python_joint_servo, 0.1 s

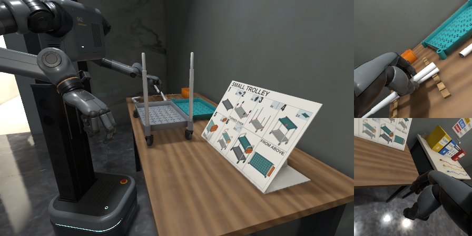R joints -43 67 10 130 30 -48 50, 396 -449 174, -1 0 -100, 97 -26 -1, 50, tips 17 13 123, 27 80 125, 6 80 125, -13 40 66. L joints -54 34 15 118 18 -21 28, 289 542 96, 22 10 -97, -90 -36 -24, 10, tips 17 -36 123, 25 -62 124, 6 -62 124, -13 -41 58. Torso joints 695. Base. Camera 707 -908 413, -17 92 -35, 98 18 0
right.servo_j([-0.746, 1.165, 0.169, 2.261, 0.532, -0.839, 0.865])
right.gripper.move(0.050)
right.move_thumb(0.017, 0.013, 0.123)
right.move_index(0.027, 0.080, 0.125)
right.move_middle(0.006, 0.080, 0.125)
right.move_ring(-0.013, 0.040, 0.066)
left.servo_j([-0.940, 0.585, 0.256, 2.059, 0.318, -0.365, 0.485])
left.gripper.move(0.010)
left.move_thumb(0.017, -0.036, 0.123)
left.move_index(0.025, -0.062, 0.124)
left.move_middle(0.006, -0.062, 0.124)
left.move_ring(-0.013, -0.041, 0.058)
torso.move(0.695)
base.move(0.000, 0.000, 0.000)

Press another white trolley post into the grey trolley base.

right.servo_j([-0.747, 1.165, 0.170, 2.259, 0.534, -0.836, 0.862])
right.move_thumb(0.016, 0.013, 0.123)
right.move_index(0.026, 0.080, 0.125)
right.move_ring(-0.013, 0.041, 0.066)
left.servo_j([-0.931, 0.507, 0.235, 2.090, 0.205, -0.337, 0.431])
left.gripper.move(0.000)
left.move_thumb(0.021, -0.067, 0.107)
left.move_index(0.023, -0.044, 0.117)
left.move_middle(0.006, -0.046, 0.116)
left.move_ring(-0.013, -0.041, 0.057)
